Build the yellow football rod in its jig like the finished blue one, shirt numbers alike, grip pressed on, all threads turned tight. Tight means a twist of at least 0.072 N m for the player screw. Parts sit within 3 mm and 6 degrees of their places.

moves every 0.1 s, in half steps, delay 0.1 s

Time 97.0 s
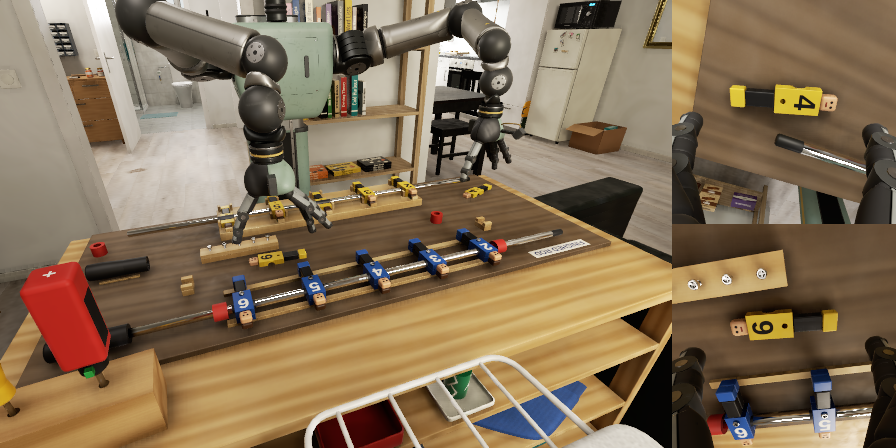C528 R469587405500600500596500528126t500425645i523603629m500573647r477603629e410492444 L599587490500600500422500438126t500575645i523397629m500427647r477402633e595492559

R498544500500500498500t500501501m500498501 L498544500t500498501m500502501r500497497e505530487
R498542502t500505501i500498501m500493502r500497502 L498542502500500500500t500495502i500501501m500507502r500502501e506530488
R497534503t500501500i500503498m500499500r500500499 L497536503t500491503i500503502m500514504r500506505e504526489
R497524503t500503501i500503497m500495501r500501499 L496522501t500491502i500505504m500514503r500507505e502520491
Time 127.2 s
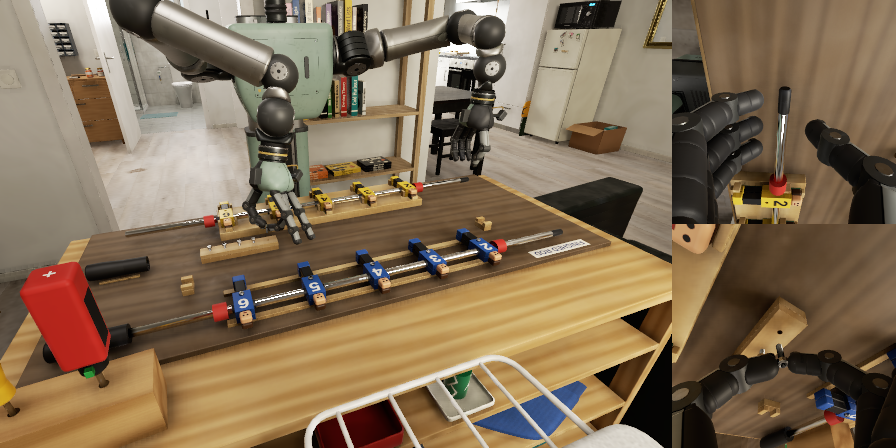C528 R462590417487596474589500454005t500487628i523596635m500510631r477594636e408488445 L592578496492600497535500406034t500527645i523475646m500475647r477475646e597497570

R587476577500428500500t500501500i500497502e538478512
R590482580500424502500e544482513
R590484578500424500500e544484515
R590484578500426500500i500498501e547486516 L496498501
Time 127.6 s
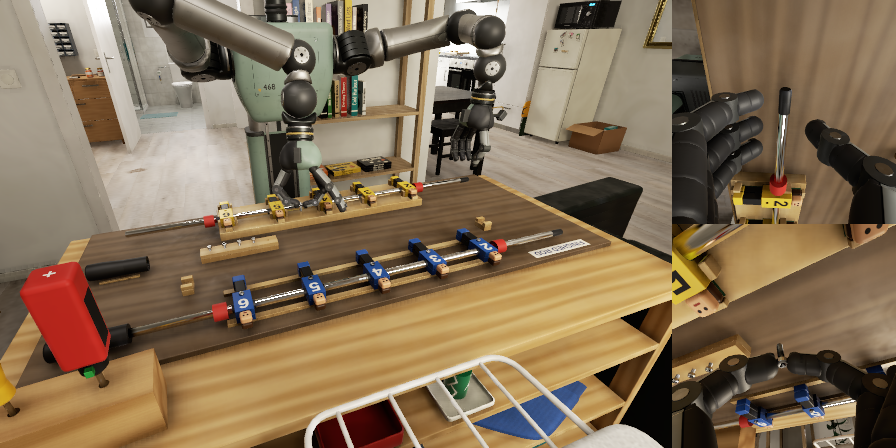C528 R482586433501596471600501506005t500487629i523593637m500509631r477591638e415483448 L593579496492600497535500406034t500527645i523475646m500475647r477475646e597497570

R590484578500426500500e545488516
R592484580500424500500e545490516
R589484576500426500500e545492518
R589482576502426498500e548494520
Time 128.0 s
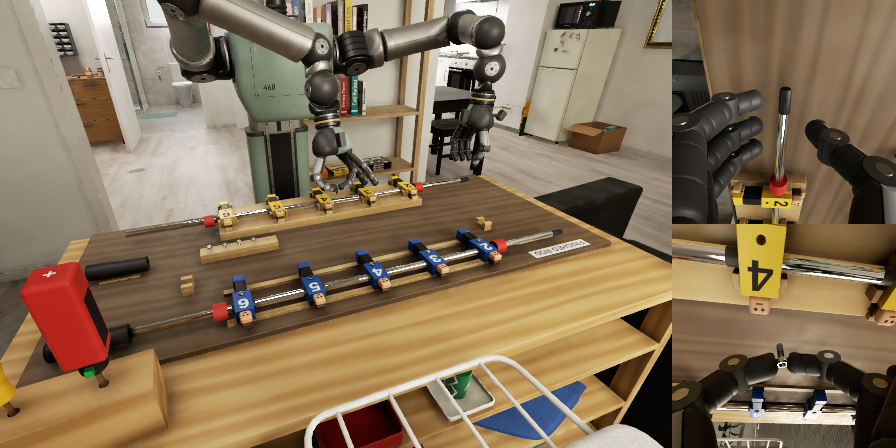C528 R502583450516596476581501559005t500486629i523591638m500509631r477591638e425479452 L592579496492600497535500406034t500527645i523475646m500475647r477475646e597497569

R591482576502424498500
R591482576500424498500
R589484576500426500500
R591484576500424500500e566498538
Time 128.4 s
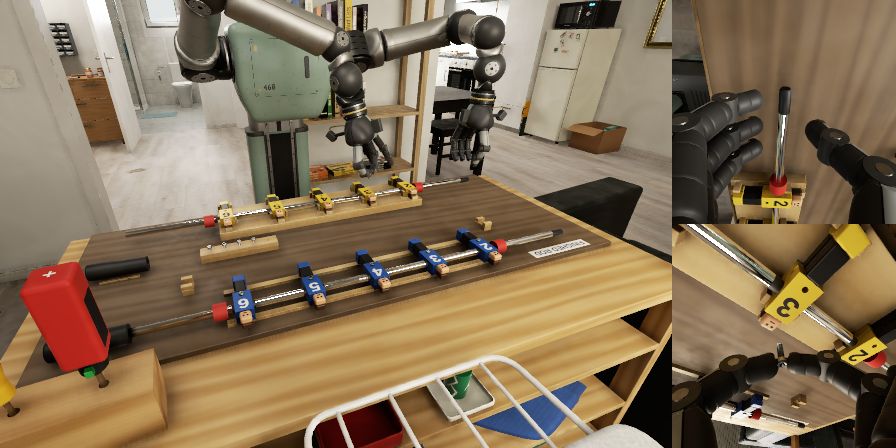C528 R522579466527596489536500593005t500486629i523591638m500509631r477591638e436478457 L592579496492600497535500406034t500527645i523475646m500475647r477475646e597497569

R591488574500426498500e569500544
R583498569500430498500
R559522550500438498500
R531544528500452498500
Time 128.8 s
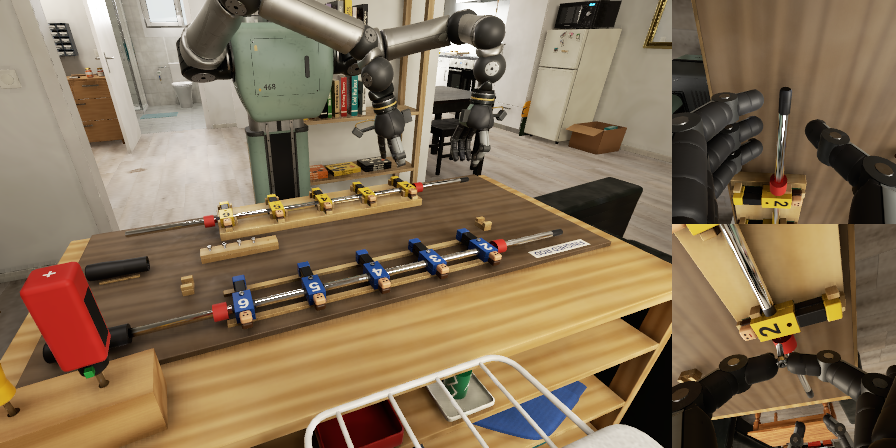C528 R542578482528596505483500599005t500486629i523591638m500509631r477591638e451478466 L592579496492600497535500406034t500527645i523475646m500475647r477475646e597496569

R511544512500472498500
R500530502500488498500
R496514501
hold
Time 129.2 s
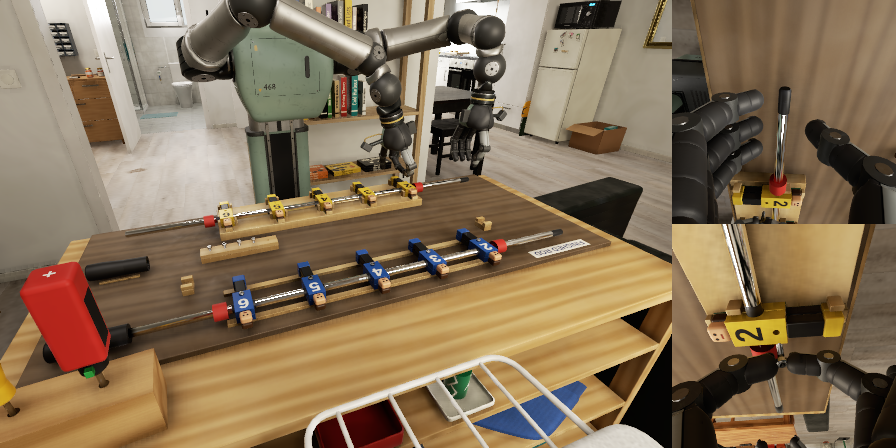C528 R545587484527596510465500594005t500486629i523591638m500509631r477591638e456484468 L592579496492600497535500406034t500527645i523475646m500475647r477475646e597496569

R498498500500500500500
R498498500
hold
R498504498
